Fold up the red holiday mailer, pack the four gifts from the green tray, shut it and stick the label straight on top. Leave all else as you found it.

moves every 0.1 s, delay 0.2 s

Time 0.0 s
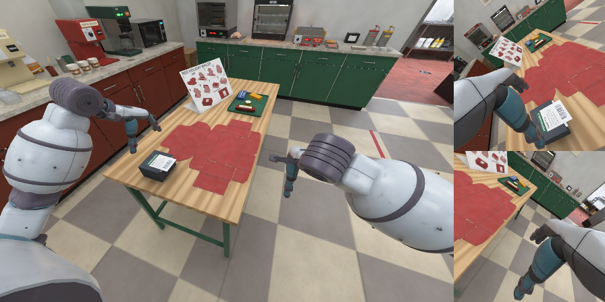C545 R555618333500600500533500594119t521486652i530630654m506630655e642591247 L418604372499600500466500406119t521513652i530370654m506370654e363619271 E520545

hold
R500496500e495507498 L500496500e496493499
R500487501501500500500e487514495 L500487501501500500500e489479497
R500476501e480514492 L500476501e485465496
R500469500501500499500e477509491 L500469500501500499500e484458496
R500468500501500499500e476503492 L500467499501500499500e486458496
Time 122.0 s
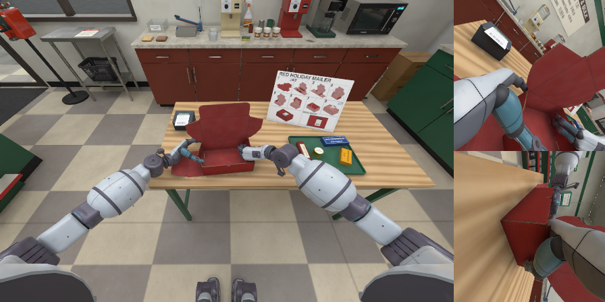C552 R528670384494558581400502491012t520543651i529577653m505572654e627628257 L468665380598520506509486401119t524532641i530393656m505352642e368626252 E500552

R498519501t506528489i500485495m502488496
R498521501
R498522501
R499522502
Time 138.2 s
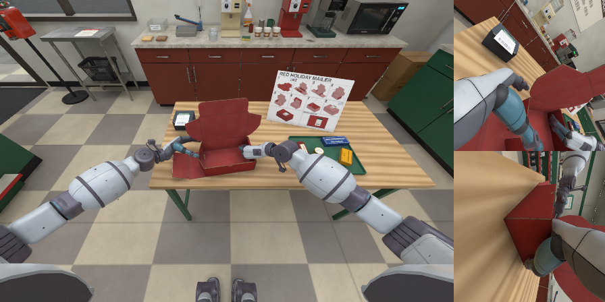C552 R529673386491563577401503486003t518545652i528568652m506568654e630623263 L461658379598519504509472404119t519515651i530371654m506367653e358613255 E500552

hold
Lt500495501i500507501m500504500
R500502499502501501500 L498501499501501502500t500491501i500509501m500507500
R500502499503501501500 L496501499503501504500t500490501i500508501m500510500
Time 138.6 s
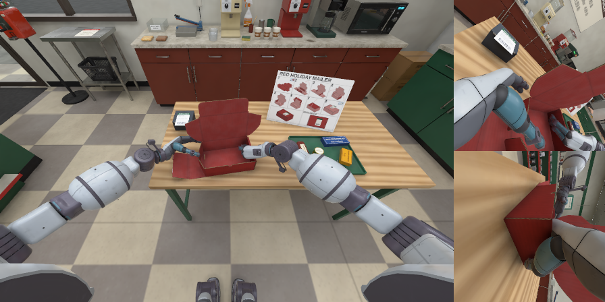C553 R529673386491563577401503486003t518545652i528568652m506568654e630623263 L461659379598519504509472404119t521513652i530372654m506370654e358613255 E500552

R500502499504502501500 L493500499504502507500t500493500i500506500m500505500
R500502499505503501500 L491500498505503509500t500496500m500505500
R500502500505503501500 L489498497507504511500t500497500i500502500m500501500
R501503500504504501500 L488500496507504511500t500499500m500504500
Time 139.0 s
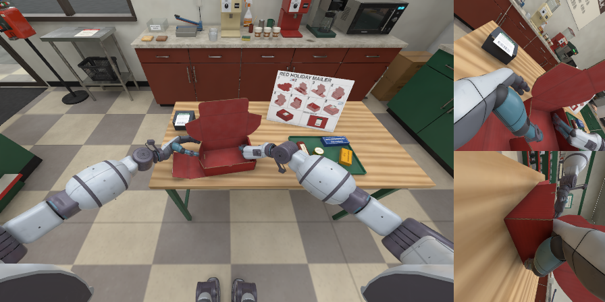C552 R529673386493561579401502489003t518545652i528568652m506568654e629625261 L458658379596527502509478403101t521502653i530382654m506379654e355610256 E500552

R501503500503504501500 L488499497507504511500
R500503500503505501500 L488500497507504512500
R500503500503505500500 L489500497507505512500i500501500
R500503500503505500500 L489499497507504511500
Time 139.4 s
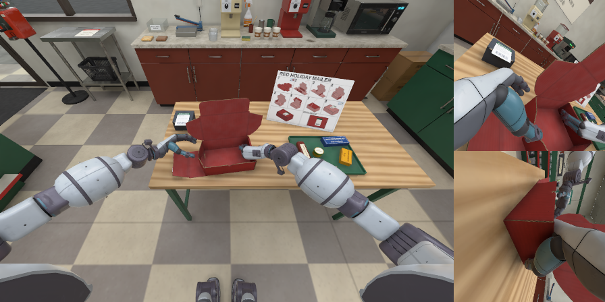C552 R529673386496560580400502494003t518544652i528568652m506569654e627628259 L453659377591542501506489401099t521501653i530382654m506382654e351603256 E500552

R501503500503504500500 L489499497506504511500
R500505500503504501500 L491499497505503509500
R500507500 L494499499504502506500
R499508500 L497502499502501503500
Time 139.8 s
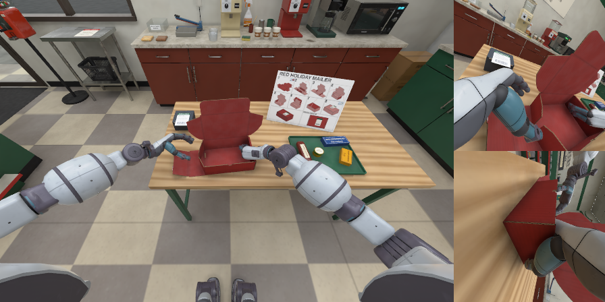C552 R530673386500560580400502499003t518544652i528567652m506569654e624631256 L449658377584555501502498400098t521501653i530383654m506382654e347597257 E500552

hold
hold
R500506499 L500500500
hold
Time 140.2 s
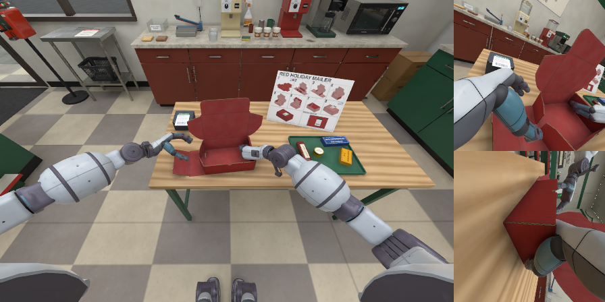C552 R530674386500561579400502499003t518544652i528567652m506569654e624631257 L448659376582557501501500400098t521501653i530383654m506382654e347596257 E500552

hold
hold
L503503497500499501500
Rt508534485m501486493 L506506493500497501500e496489504
L508508491500496500500e495486506
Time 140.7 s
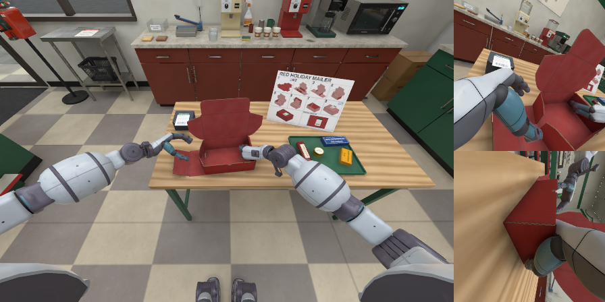C552 R530674386500561579400502499003t518544652i528567652m506569654e624631257 L448659376582557501501500400098t521501653i530383654m506382654e347596257 E500552

L508508491500497500500e496490504
L507509490500497500500
L507507491500497500500
L510507491500496500500
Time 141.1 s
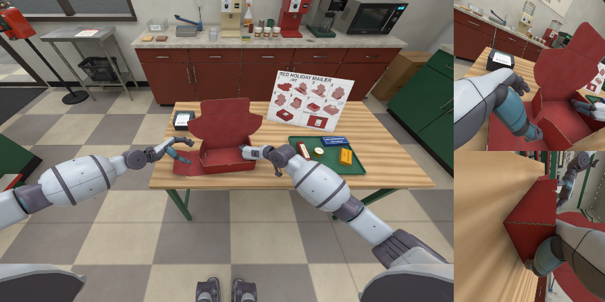C552 R530674386500561579400502499003t518544652i528567652m507569654e624631256 L451663372582558505506500400098t521501653i530383654m506382654e345592258 E500552

L514508493500496500500
L518509495500497500500
L519506500
L519504503
